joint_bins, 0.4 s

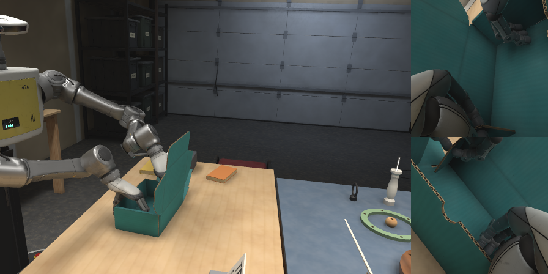R joints 62 44 -83 107 32 -67 72, 659 -103 21, 0 -13 -99, 96 26 -4, 65, tips 12 10 134, 23 90 135, 6 91 136, -11 93 131. L joints 57 35 -65 94 33 -59 19, 738 69 58, 29 24 -93, -65 76 0, 0, tips 18 -40 122, 20 -58 124, 7 -49 68, -11 -46 60. Torso joints 703. Base. Camera 1142 -934 601, -25 92 -29, 96 27 4

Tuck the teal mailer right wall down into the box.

128 128 128 128 130 128 127 160 128 128 128 128 129 128 128 128 128 127 128 128 139 125 132 133 152 129 113 27 126 138 128 126 117 128 128 129 133 128 129 132 128 128 128 128
